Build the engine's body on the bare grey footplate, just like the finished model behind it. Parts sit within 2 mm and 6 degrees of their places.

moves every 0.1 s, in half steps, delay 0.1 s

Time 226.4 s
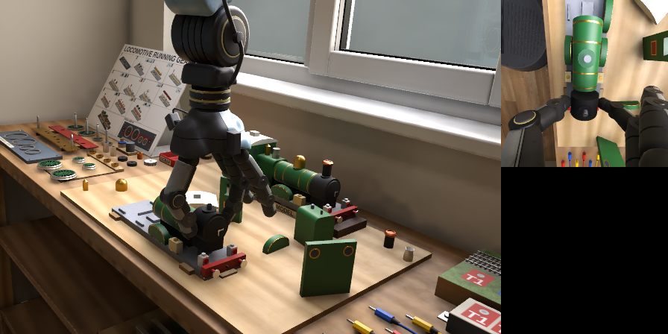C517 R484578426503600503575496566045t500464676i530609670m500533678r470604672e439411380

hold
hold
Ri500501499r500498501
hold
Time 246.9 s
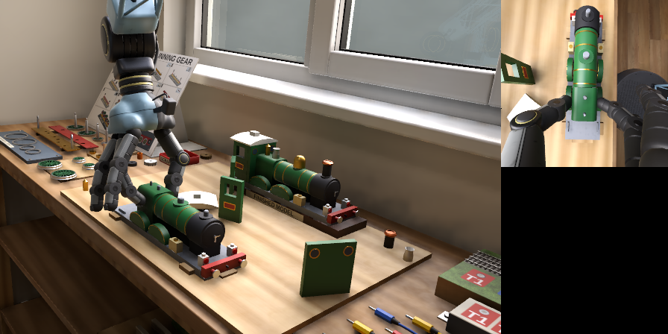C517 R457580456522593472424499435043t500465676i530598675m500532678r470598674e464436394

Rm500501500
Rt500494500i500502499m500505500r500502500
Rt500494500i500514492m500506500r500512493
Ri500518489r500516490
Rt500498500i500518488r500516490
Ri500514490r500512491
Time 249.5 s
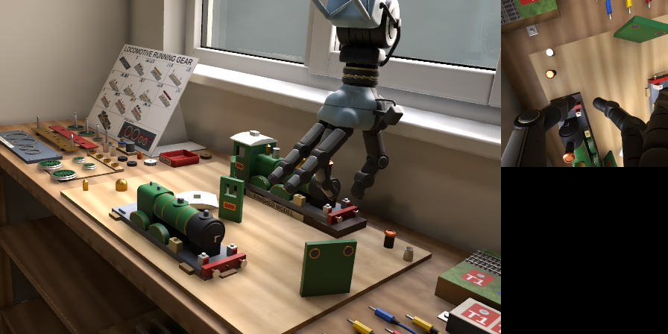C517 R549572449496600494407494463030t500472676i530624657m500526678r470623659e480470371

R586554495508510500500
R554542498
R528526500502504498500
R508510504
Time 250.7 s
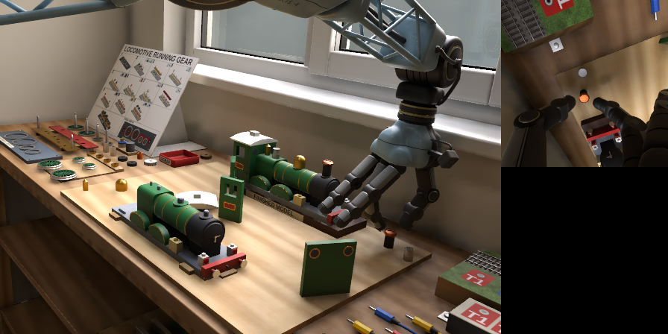C517 R565584448495600499405495469030t500472676i530624658m500526678r470622659e484483376

R502526500
R500524498t500501500m500498500r500502498
R500518498t500505500m500495500e500514494
R498512500t500508500
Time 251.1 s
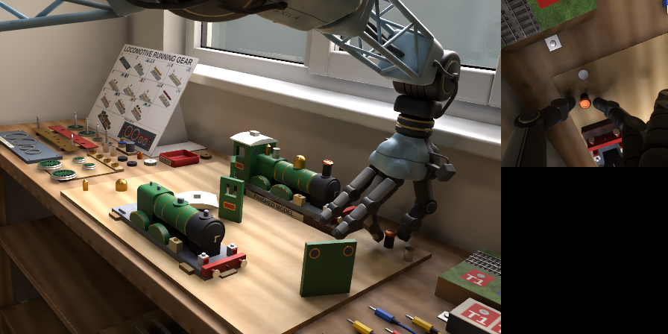C517 R565589448495600499405495469030t500472676i530624658m500525678r470622659e485485377

Rt500504500m500495500r500503497
Rt500504500m500495500
R500500500t500504500m500495500
Rt500504500
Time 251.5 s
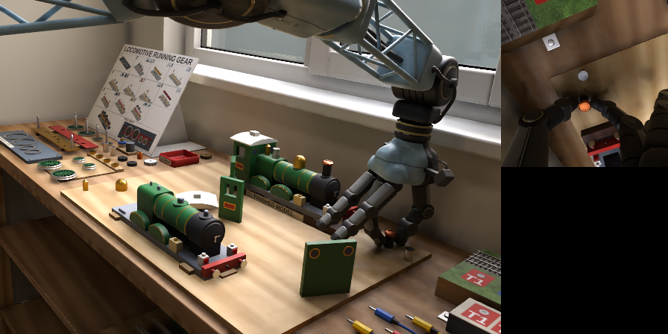C517 R565591448495600499405495469019t500478676i530624658m500520678r470621660e485486376

Rt500502500i500500499m500496499r500503497
R498498500t500506498i500498502m500489496r500501499
R494492500t500510496i500494505m500482493r500497503
R486482496i500492506m500484493r500494505
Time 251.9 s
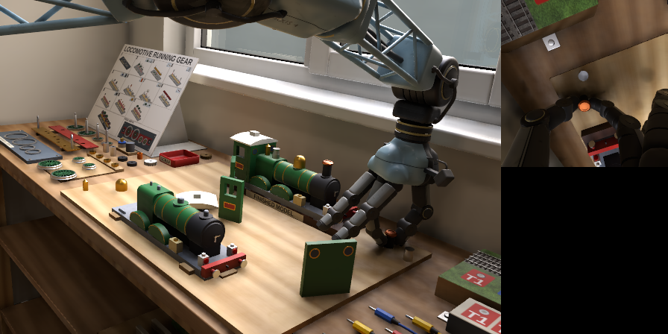C517 R565591448495600499405495469013t500480676i530622660m500517678r470620661e485486376

R464458490500502500500t500510496i500491507m500485494r500492506
R440436483t500509497i500492506m500487495r500492506
R410416477502504500500i500492505r500494504e463410428
R388416471500504500500i500493504r500496503e451402418
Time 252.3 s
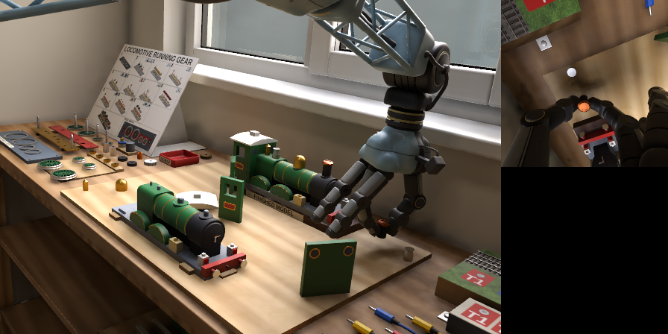C517 R558583446495600499405495470011t500481675i530613667m500515678r470612667e482478371

R374430465500506502500t500508497i500494504m500488495e445406418
R368450465500506502500i500493504r500497502e443416425
R366474465500506504500r500499501e443428434
R366490465500504504500i500497501e445436442
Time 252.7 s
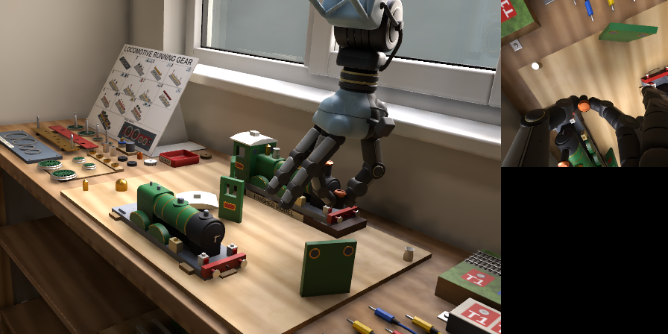C517 R532569439497600500404497474011t500481675i530603673m500515678r470607671e468455352

R368498465500504504500i500497501e446442448
R368498465500506502500i500497501m500489496e446446450
R370498465500506502500i500495502
R376498467500506504500
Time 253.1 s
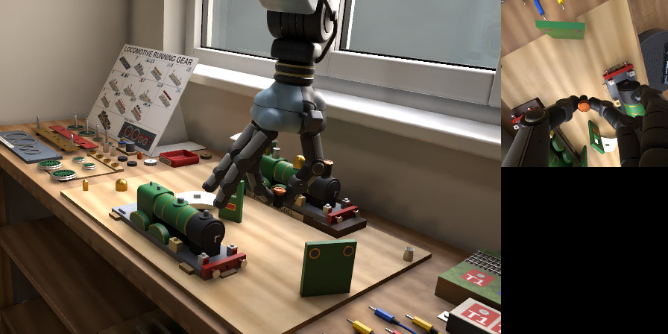C517 R505568433497600500403497477011t500481675i530598675m500515678r470606671e457443342

R394500473500504504500
R418500479e464474478
R450500488
R474502494500502502500
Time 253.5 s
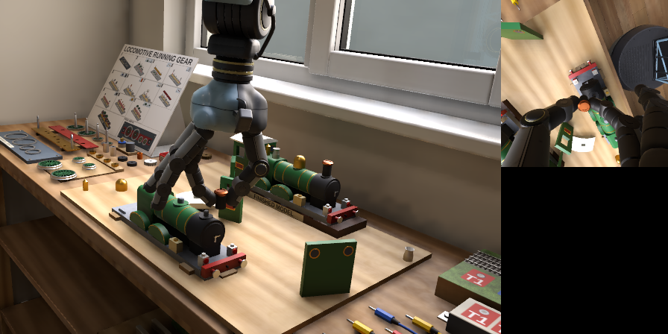C517 R486568428496600500402496480011t500481675i530596676m500516678r470606671e449436338

R492500498
R498500500500500502500
hold
Ri500499501
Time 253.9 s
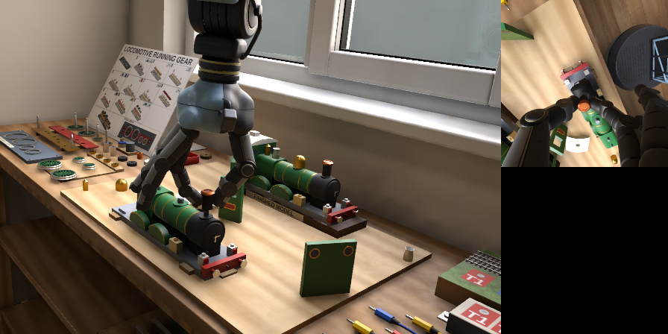C517 R484568427495600500402495480011t500481675i530596676m500516678r470606671e449435338

hold
R498502500
R498506502500500502500
R498510502
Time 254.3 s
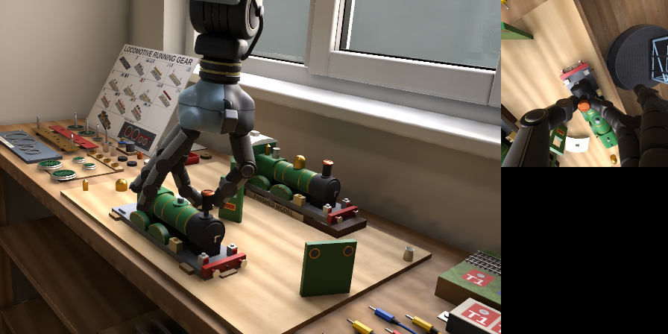C517 R484568427494600500402495480011t500481675i530595677m500516678r470606671e449436338

R500512502
R500512500
R500510500
hold
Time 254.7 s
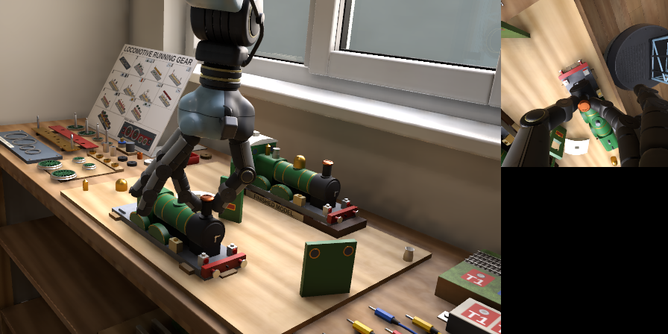C517 R484570427494600500402494480011t500481675i530595677m500516678r470606671e450437338

hold
hold
R500502500t500504499m500494498r500501499
R500504500t500501500m500499500r500501500
Rt500499500m500501500
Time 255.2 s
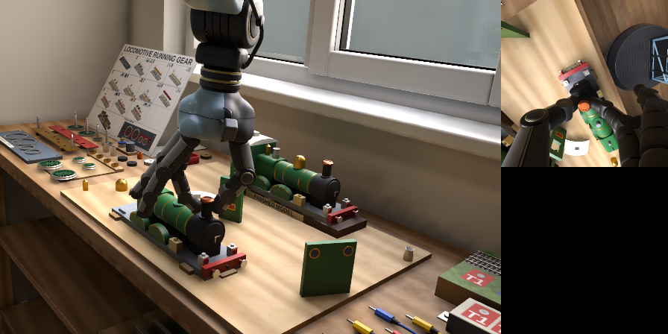C517 R484571427494600500402494480012t500481675i530595677m500516678r470606672e451437338

Rt500499500r500501499
Rt500499500m500501500
Rt500498500r500499501
Rt500494500i500502499m500505500r500500501
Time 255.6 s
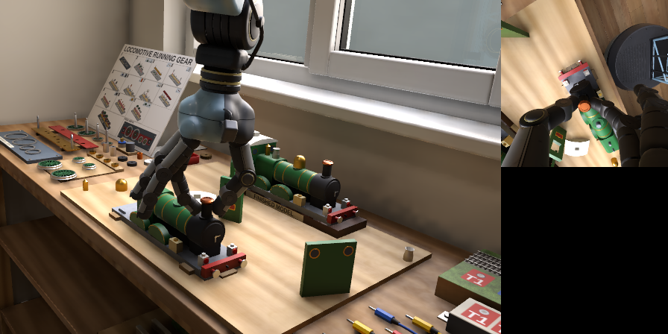C517 R484571427494600500402494480015t500479676i530595677m500518678r470606671e451438338

Rt500493500i500515491m500507500r500510493
Rt500495500i500522487r500513490
Rt500498500i500523485r500511492
Ri500516489m500501500
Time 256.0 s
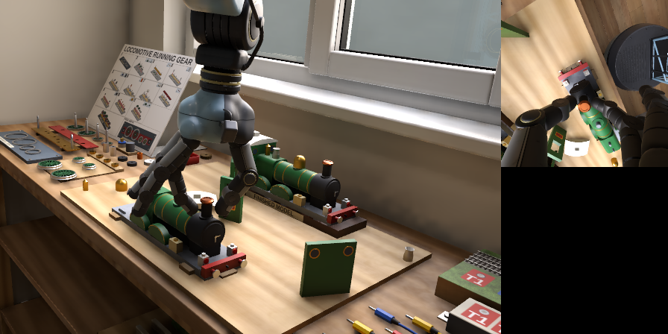C517 R484571427494600500402494480027t500473676i530607670m500523678r470611668e451438338

Rt500498500i500509493m500503500r500505496
R500496500t500494500i500505496m500506500r500505496
R500490500t500491500i500502498m500509500r500505496
R500480500t500489500m500511500r500505496
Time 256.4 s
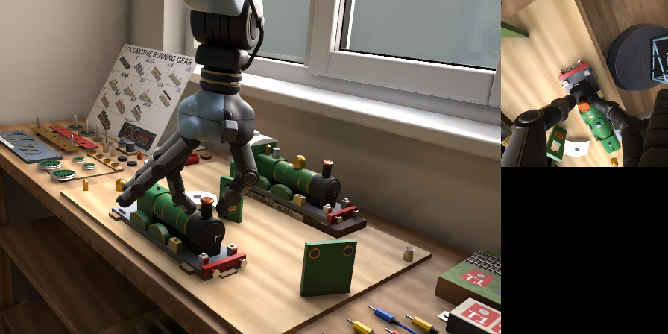C517 R484571427494600500402494480034t500470676i530624658m500528678r470619662e451437338

R502472498t500488500i500501499m500512500r500505496
R508468498t500487500i500503497m500512500
R516472494t500487500m500512500
R526480488t500487500m500512500r500502498e496502488
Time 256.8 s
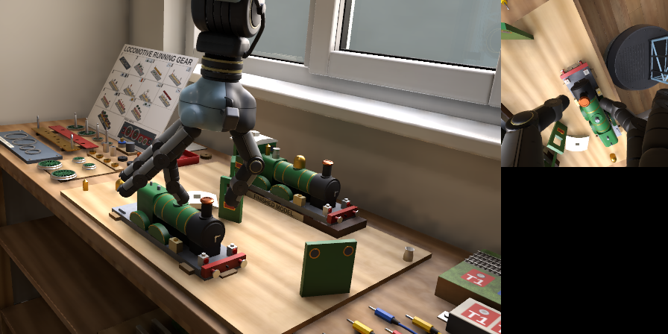C517 R484566427494600500402494480058t500459676i530622659m500540678r470623659e448435338

R538488482500498500500t500487500m500512500e500510486
R550494478500498498500r500503497e504516486
R558498473e506518486
R566500471500498498500e508522484
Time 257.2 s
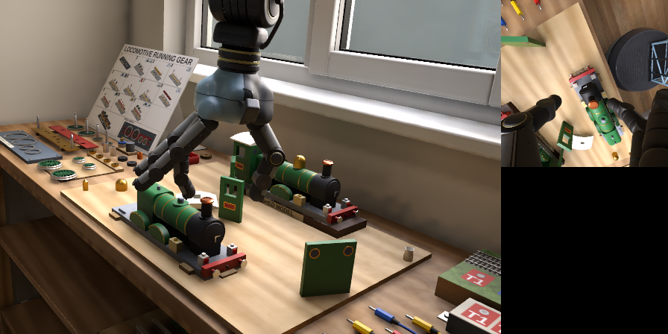C517 R493563423495600500402495479087t500444676i530622659m500554679r470622659e448437334

R572500467500496498500e510524486
R574500467500496496500e510524486
R574498467
R574500467500498496500
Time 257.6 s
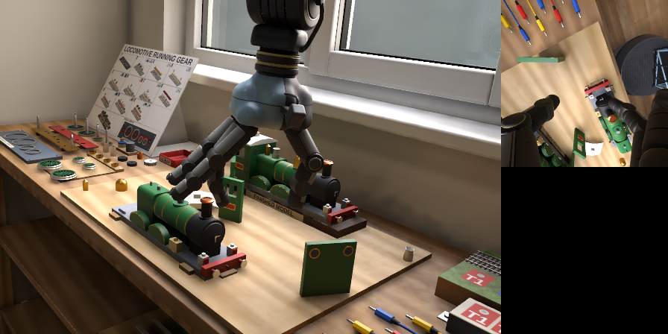C517 R505563417495600500403496477089t500443676i530622659m500555679r470622659e450441332

R572500467
R568502471500496496500
R560504473
R552512476e514528494
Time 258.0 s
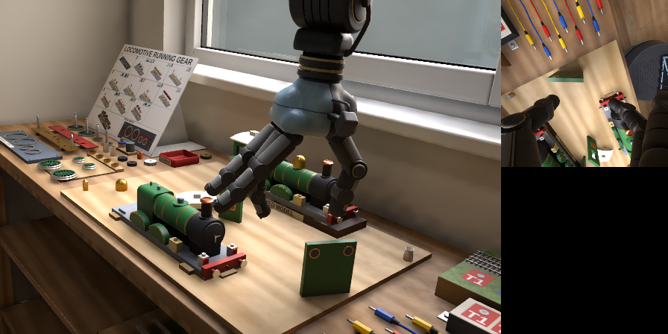C517 R522563410497600501403497475089t500443676i530622659m500555679r470622659e454447331

R538518482500500498500
R528520488
R516516494500498498500
R508510498
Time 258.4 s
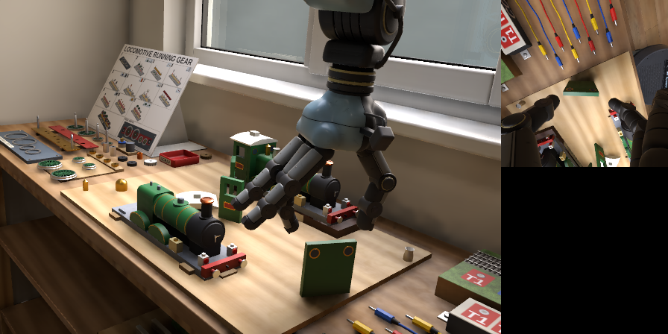C517 R529567406498600501403498475089t500443676i530622659m500555679r470622659e456452330

R504506498
hold
hold
hold
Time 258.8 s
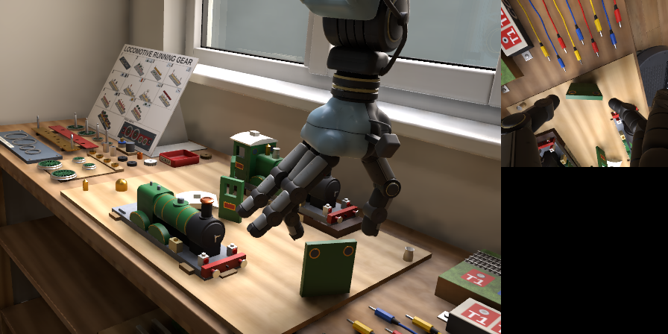C517 R530568406498600501404498474089t500443676i530622659m500555679r470622659e456453330

R498508500
R500518500
R500528500
R500528500
R498528500
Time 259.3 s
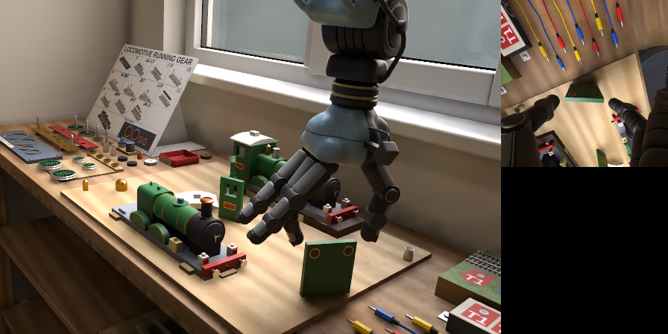C517 R530572406498600501403498474089t500443676i530622659m500555679r470622659e458454330

R500524502t500502500i500502498m500499500r500502498
R500520502t500505500m500495500
R500514500t500508500m500492500
Rt500505500i500503497m500496500r500503497
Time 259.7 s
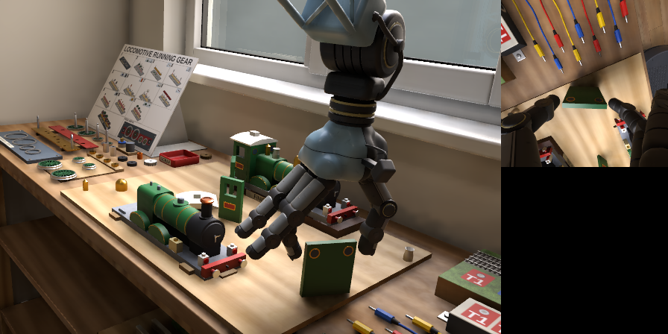C517 R530576406498600501403498474084t500445676i530621660m500553678r470621660e459456331

Rt500505500m500495500
Rt500499500m500500499
Rt500503500i500503497m500494499r500503497
Rt500509499i500499500m500486498r500499500
R500498500500502500500t500515498i500496503m500478497r500496503
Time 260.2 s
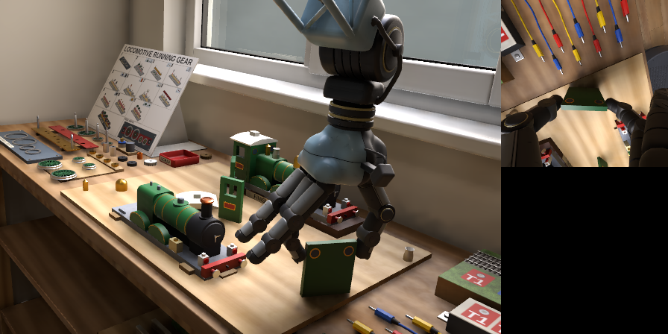C517 R530577406498600501403499474074t500449676i530620661m500547678r470620661e459456331

R496492504500504500500i500494505r500494505e498498496
R490482508500510500500i500495504m500482497r500495504e492488498
R474458520500526500500t500510499i500496503m500486498r500496503e482462506
R456434532500544500500t500508500m500489499e470432518
